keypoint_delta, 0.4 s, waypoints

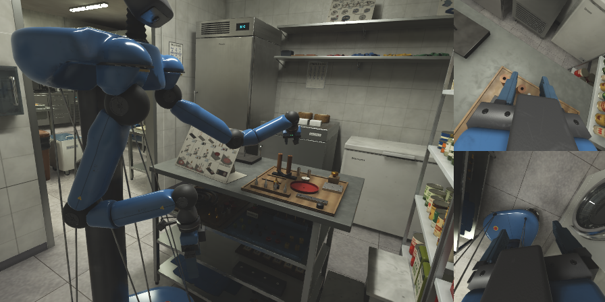R -72 555 694, 15 99 0, 4 -1 -100, 94. L 391 320 1461, 24 68 69, 97 -14 -20, 48. Base. Camera 1383, 1 26 96, 100 -5 0

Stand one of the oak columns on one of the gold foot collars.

R500500500 L502603490498493507501474521 B500500500
